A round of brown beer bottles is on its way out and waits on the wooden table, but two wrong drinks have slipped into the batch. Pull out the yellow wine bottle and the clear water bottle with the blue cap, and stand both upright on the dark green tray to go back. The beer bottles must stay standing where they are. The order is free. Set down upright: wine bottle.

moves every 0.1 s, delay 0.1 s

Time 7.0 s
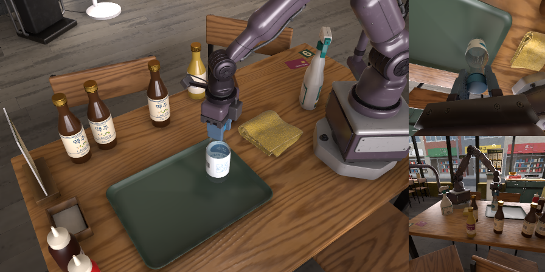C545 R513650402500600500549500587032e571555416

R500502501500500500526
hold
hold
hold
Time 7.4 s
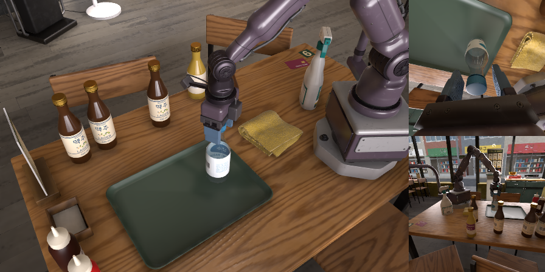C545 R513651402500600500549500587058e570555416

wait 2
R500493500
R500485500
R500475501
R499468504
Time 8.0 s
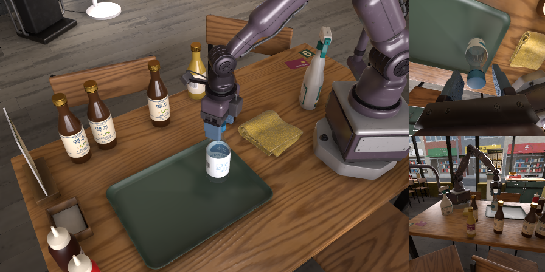C545 R513646402500600500549500587058e572554416

R497470516
R495477530
R493487543
R491494551
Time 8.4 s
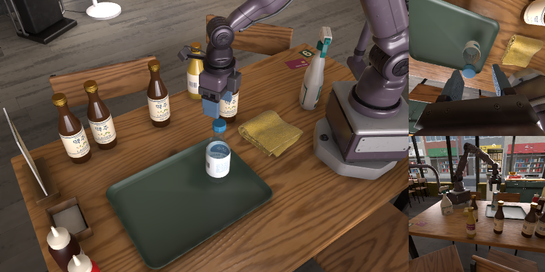C545 R512635411500600500549500587058e577550420

R490498554
R490500554
R491500555
R491500555
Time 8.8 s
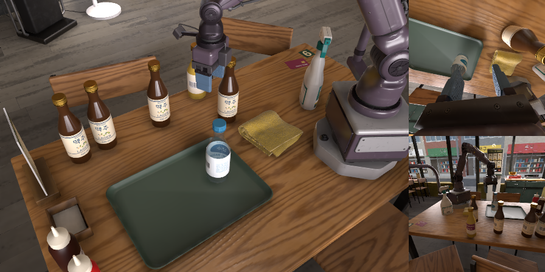C545 R508634434500600500549500587058e575551427

R490500554
R490500554
R491500554
R491501554
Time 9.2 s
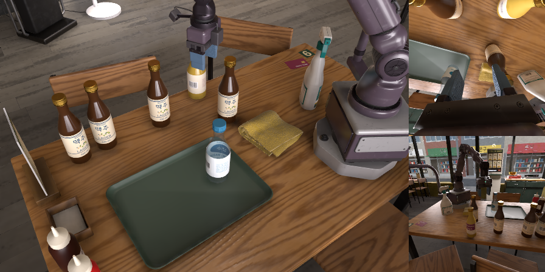C545 R505634457500600500549500587058e571555436

R491501554
R491500554
R491500551
R492500545
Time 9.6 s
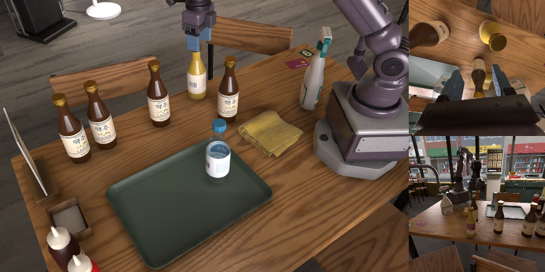C545 R501634481500600500549500587058e566562447

R494500533
R496500520
R498500509
hold
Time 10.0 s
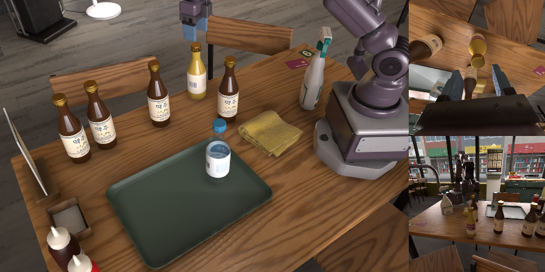C545 R499634493500600500549500587058e562570454

hold
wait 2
R500505500
R500510500
R500519500
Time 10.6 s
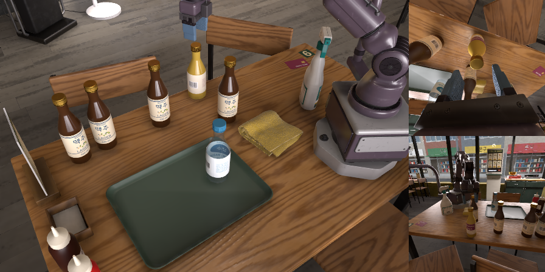C545 R499635493500600500549500587058e562570455

R500527500
R500530500
R500527500
R500520500
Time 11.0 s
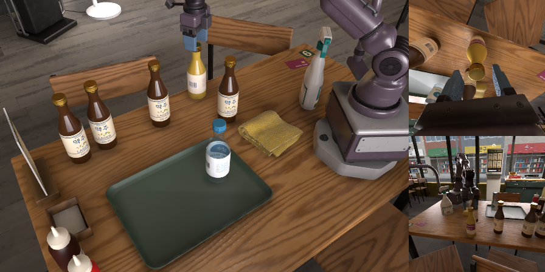C545 R499645493500600500549500587058e560573456

R500513500
R500506500
hold
hold
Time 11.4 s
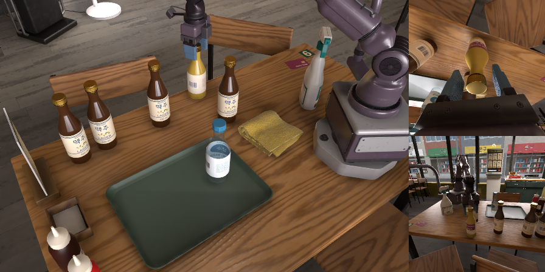C545 R499651493500600500549500587058e559576456

R500499500500500500460
R500500500500500500460
R500500500500500500460
R500500500500500500490
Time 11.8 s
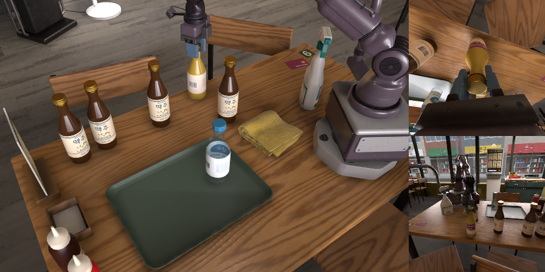C545 R499651493500600500549500587032e559576456

R500499500501500500490
R500494500501500500490
R500487501
R499474501
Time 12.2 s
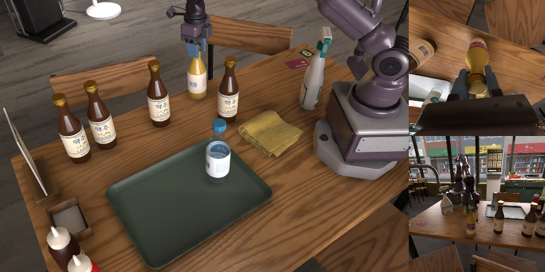C545 R500650493500600500549500587032e559575456

R499467500
R500468500
R500478500
R500488500
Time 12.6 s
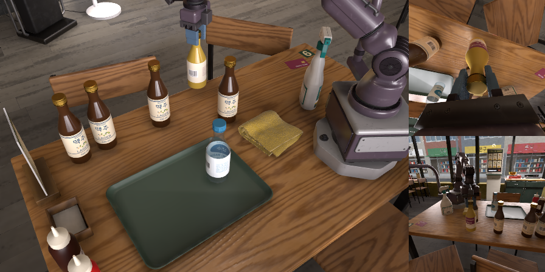C545 R500639493500600500549500587032e561571455

hold
hold
hold
R499499496
R498498490
